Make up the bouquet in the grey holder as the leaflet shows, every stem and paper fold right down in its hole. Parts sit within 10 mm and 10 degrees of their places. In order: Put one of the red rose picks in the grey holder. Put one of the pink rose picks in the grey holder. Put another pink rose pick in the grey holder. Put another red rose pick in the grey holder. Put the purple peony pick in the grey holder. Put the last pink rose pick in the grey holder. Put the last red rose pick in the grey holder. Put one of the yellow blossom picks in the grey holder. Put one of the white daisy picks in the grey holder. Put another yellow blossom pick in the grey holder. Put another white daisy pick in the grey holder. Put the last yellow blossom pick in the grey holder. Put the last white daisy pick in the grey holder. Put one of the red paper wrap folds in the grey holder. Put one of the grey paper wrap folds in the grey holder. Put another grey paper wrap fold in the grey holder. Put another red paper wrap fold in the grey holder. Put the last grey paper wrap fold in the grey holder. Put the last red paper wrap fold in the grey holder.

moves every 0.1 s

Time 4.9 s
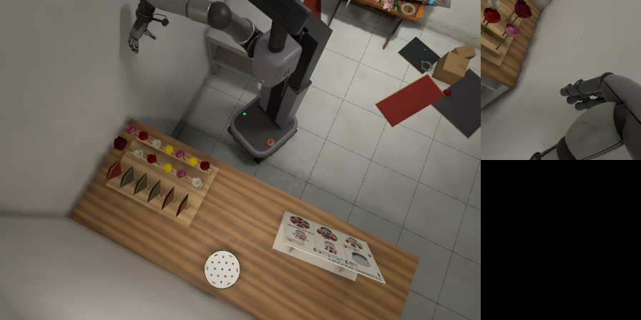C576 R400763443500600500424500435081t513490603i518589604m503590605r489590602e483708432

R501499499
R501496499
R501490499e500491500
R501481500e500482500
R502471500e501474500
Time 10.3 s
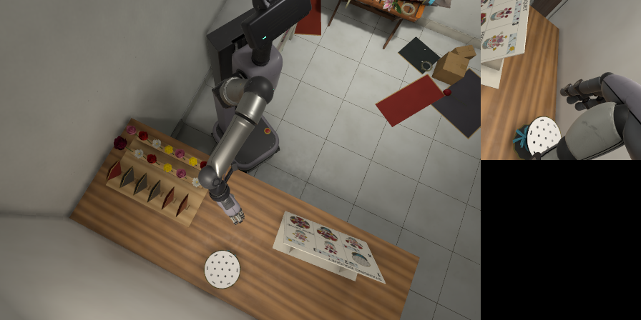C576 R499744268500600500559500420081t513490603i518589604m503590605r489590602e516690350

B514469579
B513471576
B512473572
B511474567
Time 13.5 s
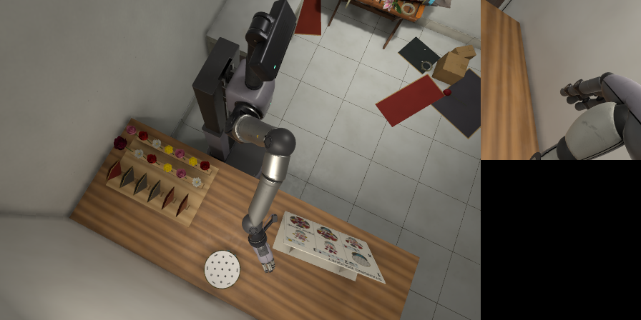C576 R525776225507598482534480408081t513490603i518589604m503590605r489590602e530695312

R477521482499525494500
R477521482500525493500
R477521482501525493500
R477521482502525493500
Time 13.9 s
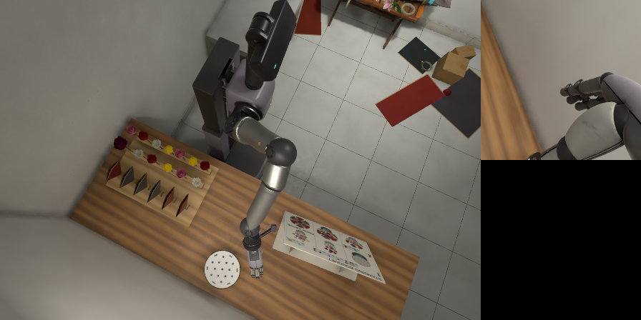C576 R518783219509597480506479402081t513490603i518589604m503590605r489590602e532700305

R476521481502525494500
R476522480503524494500
R475523479504524494500
R474524477504524494500
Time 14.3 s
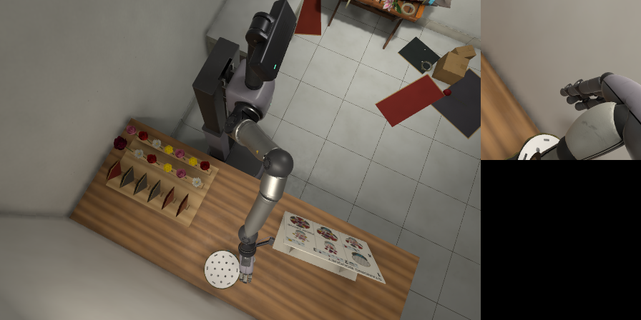C576 R510790213510598480479483404081t513490603i518589604m503590605r489590602e529705298

R472526475504525494500
R471528473505525495500
R469531471505524496500
R468534469505523496500e453534467
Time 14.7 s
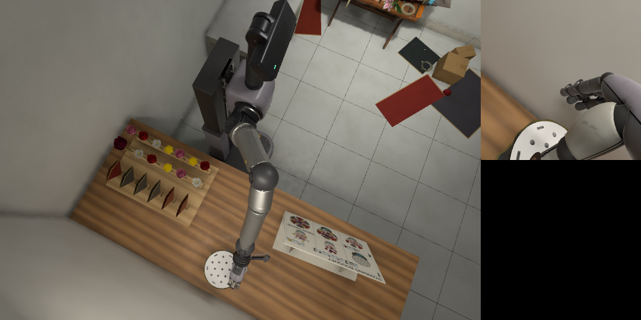C576 R502799204511598483453490412081t513490603i518589604m503590605r489590602e517711288

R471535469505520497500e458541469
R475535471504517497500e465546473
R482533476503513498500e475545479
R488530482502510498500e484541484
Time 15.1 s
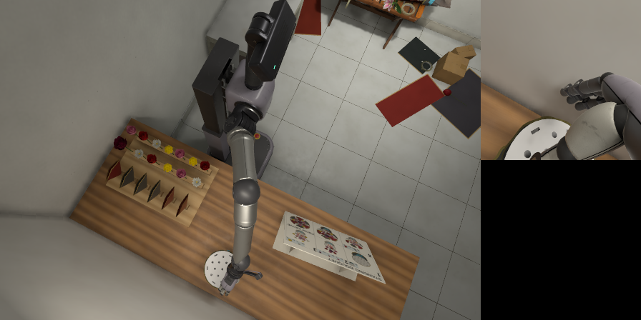C576 R493811194511598486436496423081t513490603i518589604m503590605r489590602e505724280

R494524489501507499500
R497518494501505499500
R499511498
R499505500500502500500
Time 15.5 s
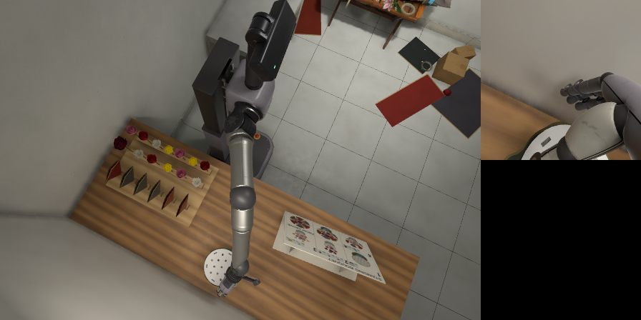C576 R492818191511599487431498427081t513490603i518589604m503590605r489590602e503732277

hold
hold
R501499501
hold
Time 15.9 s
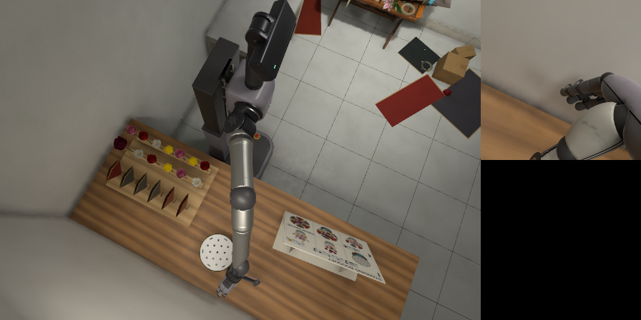C576 R492818191511599487431498428081t513490603i518589604m503590605r489590602e504733276

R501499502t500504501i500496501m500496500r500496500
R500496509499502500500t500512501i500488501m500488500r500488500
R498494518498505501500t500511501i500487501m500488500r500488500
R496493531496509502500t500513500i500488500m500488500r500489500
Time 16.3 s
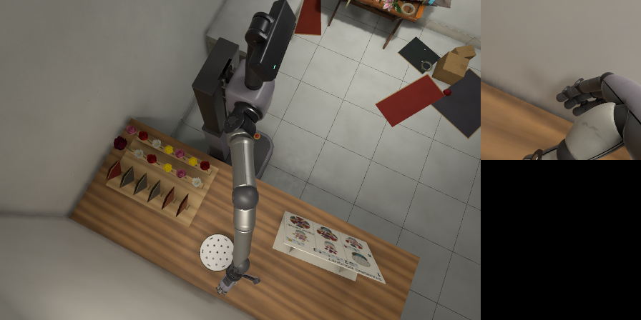C576 R491818194510598485429497430065t513500605i518577606m503579605r490579602e506731277

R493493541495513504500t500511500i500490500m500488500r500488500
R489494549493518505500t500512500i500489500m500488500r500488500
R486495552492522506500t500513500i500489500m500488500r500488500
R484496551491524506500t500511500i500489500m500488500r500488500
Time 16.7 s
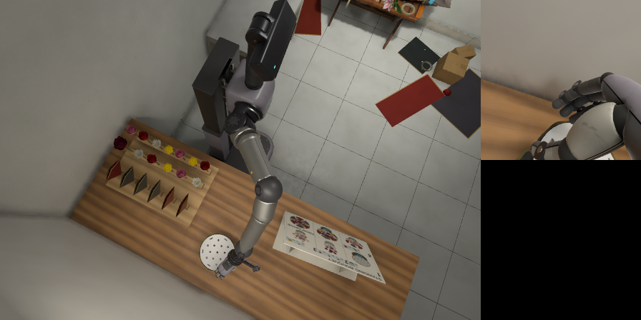C576 R488816208502597477417489445038t513514605i518564606m503565605r490565602e525726283

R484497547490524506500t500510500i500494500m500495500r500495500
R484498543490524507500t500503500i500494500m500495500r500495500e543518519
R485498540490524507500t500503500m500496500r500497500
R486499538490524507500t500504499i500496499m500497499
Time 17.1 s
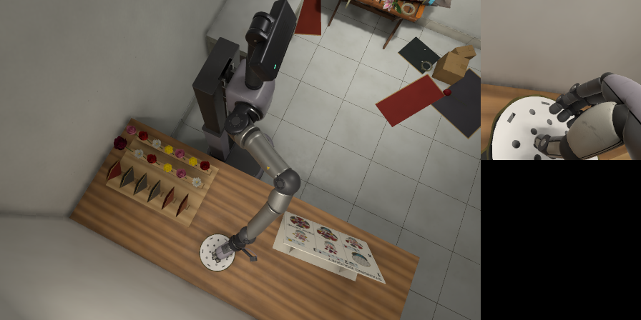C576 R483816221488594468407478470025t513520605i518557606m503558605r490559602e541731289

R487499537490524506500t501517495i500489497m500494498r500498500e518509511
R488500536490524506500t500501500i500499500m500499500e512505508
R489500536491525506500i500502501e507503505
R490501536491525507500m500502501e504501503
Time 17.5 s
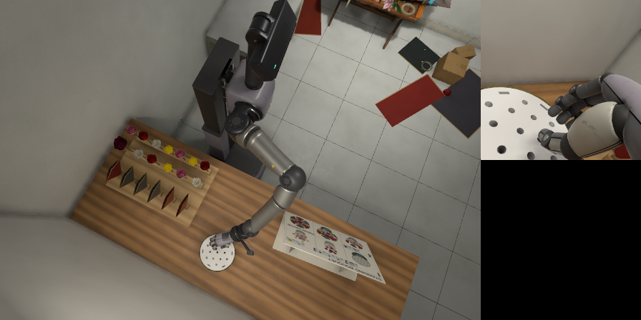C576 R478816232473589463404470498019t513524604i518555605m503556605r490557602e546734293

R491501537491524507500e501500501
R492501537490524507500i500501500e498498499
R493502538490524507500e498500498
R494503539490524506500e495499496
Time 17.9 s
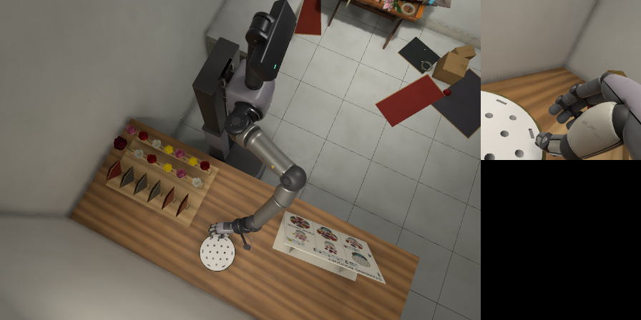C576 R475816243457582463410465527022t513522605i518556606m503557605r490557602e546734293

R495504539490524506500e494500495
R496505540490524506500e491499493
R497505541490524506500e490500492
R498506542490524506500e487499490
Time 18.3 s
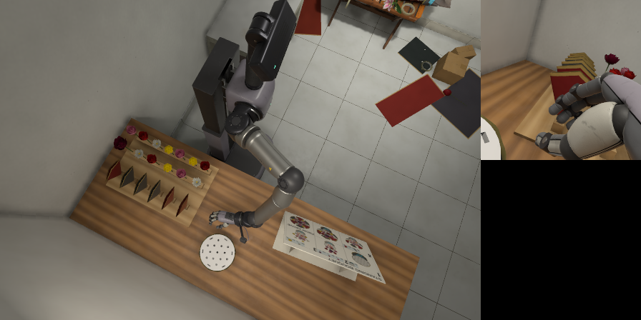C576 R473818256443575467423464553022t513522605i518557605m503557605r490557602e544734292

R499507543490524506500e482499487
R499508544490524507500e480499486
R500509545490524507500e480502486
R500509546490524506500e477503485
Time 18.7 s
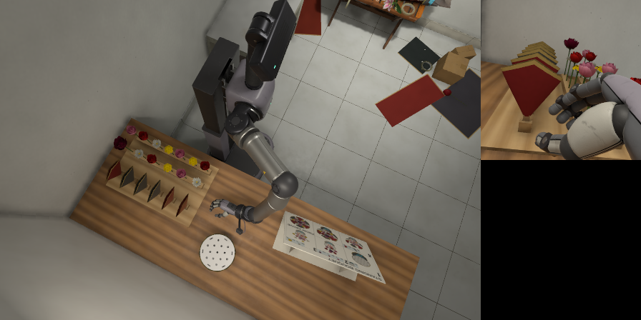C576 R473820270430567476442466574022t513522605i518557605m503557605r490557602e539734288

R501510548490524506500e475501485
R501510551490524506500e471501484
R501510554490524506500e471502485
R501510559490524506500e471503486
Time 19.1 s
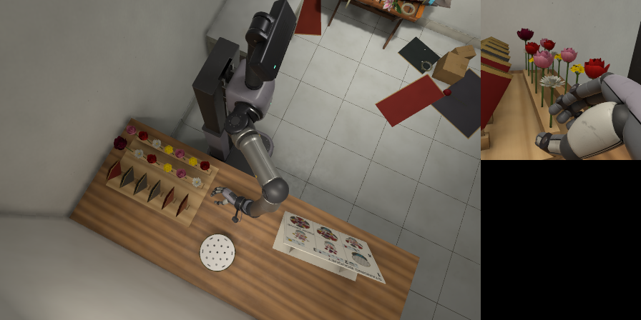C576 R472824286421560488466473590022t513522605i518557605m503557605r490557602e531734283

R501510562490524506500e468505486
R500510564491522505500e469507487
R498510563492520504500e476510490
R496509557493517504500e477511491
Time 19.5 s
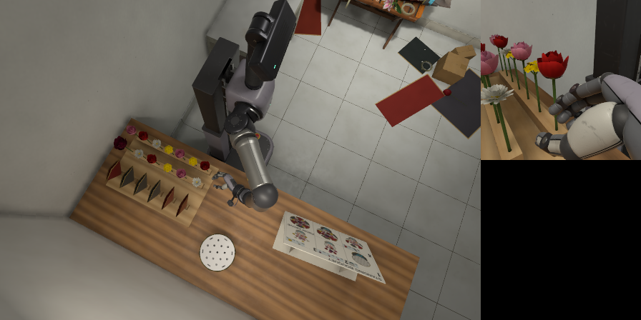C576 R472827306417555501489481598022t513522605i518557605m503557605r490557602e522736279

R496509550494514503500e479512492
R495509539495510502500e484513494
R495509530497508501500
R496507519498505501500
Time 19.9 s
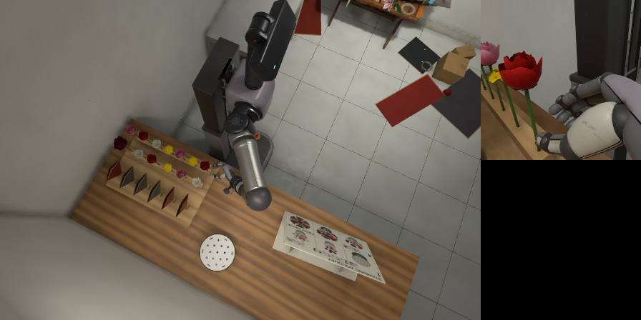C576 R470830318416553508500486599022t513522605i518557605m503557605r490557602e517740277

hold
hold
hold
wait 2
R494504502
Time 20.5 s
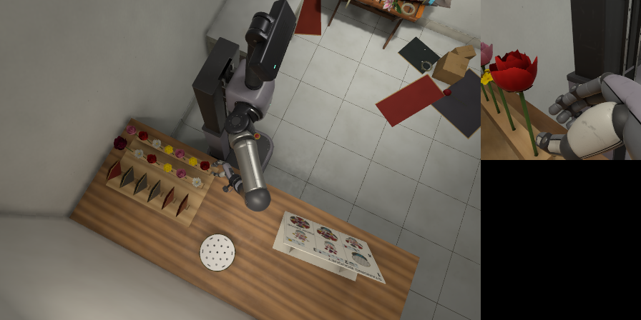C576 R470831320416553509502487599022t513522605i518557605m503557605r490557602e517742277

R487508503501500501500
R482512503
R480512503
R483511503
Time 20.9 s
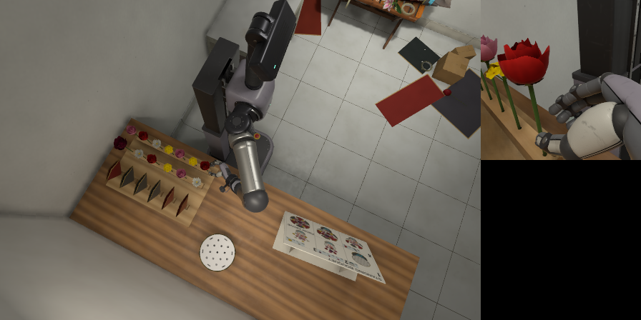C576 R465834321415552509502486599022t513522605i518557605m503557605r490557602e515746276

R487508503
R492505502
hold
hold
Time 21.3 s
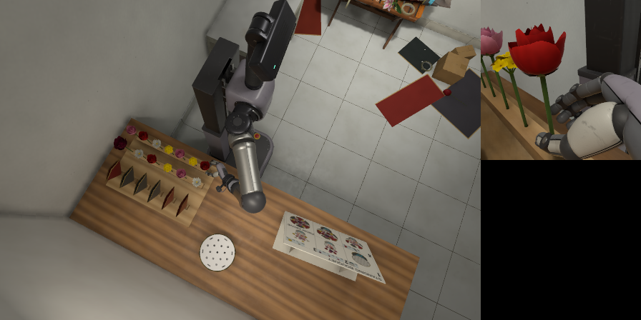C576 R462836321415552509502486599022t513522605i518557605m503557605r490557602e513749275

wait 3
R500499501
hold
R501499501
hold
R501499501
hold
hold
Rt500506500i500494500m500495500r500495500
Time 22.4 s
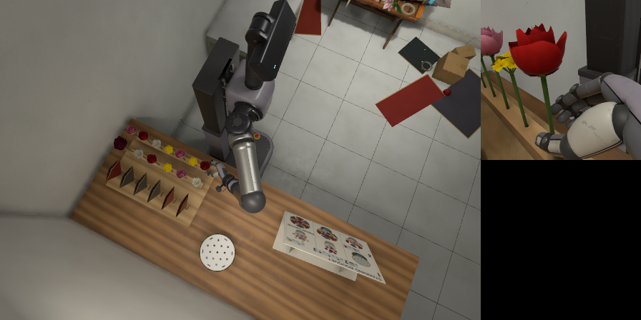C576 R462836321415552509502486599022t513522605i518556605m503557605r490557602e513749275

hold
Ri500494500m500495500r500494500
Rt500505500i500494500m500495500r500494500
Rt500505500i500494500m500495500r500494500
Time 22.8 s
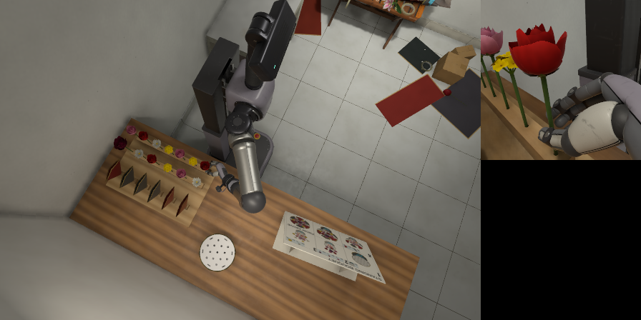C576 R462836321415552509502486599009t513529605i518549606m503550605r490550602e513749275

Ri500494500m500495500r500494500
Rt500505500i500494500m500495500r500494500
Rt500505500m500495500r500495500
Rt500502499i500497499m500499500r500495500
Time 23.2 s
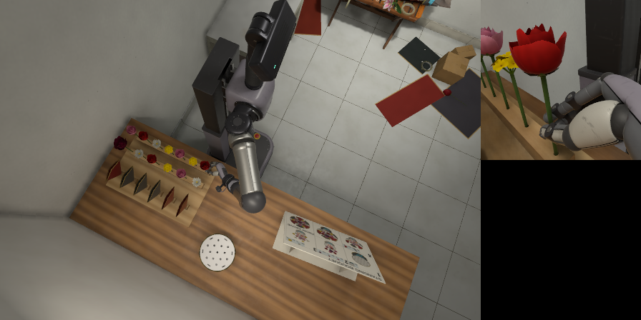C576 R462836321415552509502486599001t513531605i518545606m503545606r489543603e513749275

Rt500506498i499495498m500500499r500495500
Rt501510496i499493497m500499498
Rm500499499
R500497501i500494498m500498499
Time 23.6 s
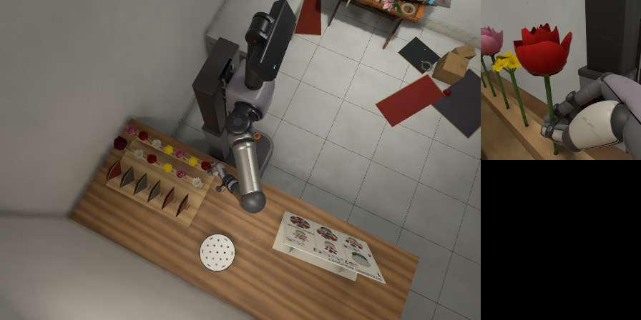C576 R462836321415552509502486599000t513533604i517543605m503545604r489539603e513749275

R500493502
R500487502
R501481501
R500476501
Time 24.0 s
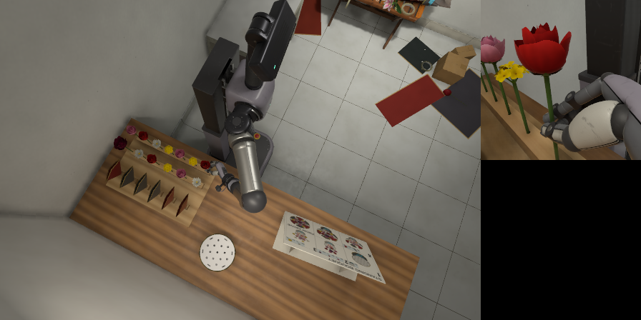C576 R462832321415552509502486599000t513533604i518543606m503545604r489539603e514746276

R501474501
R500476501
R500481501
R500487501
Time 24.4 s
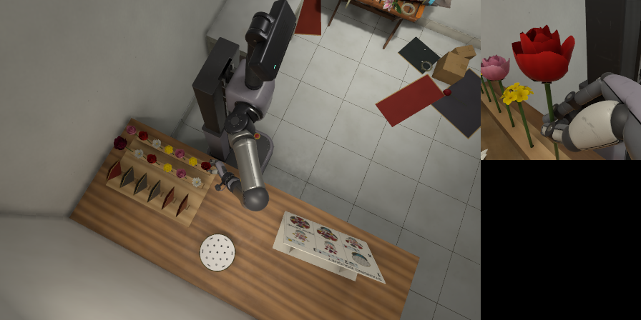C576 R462825321415553509502486599000t513533604i518543605m503545605r489539603e515738277

hold
hold
hold
hold
R503491496
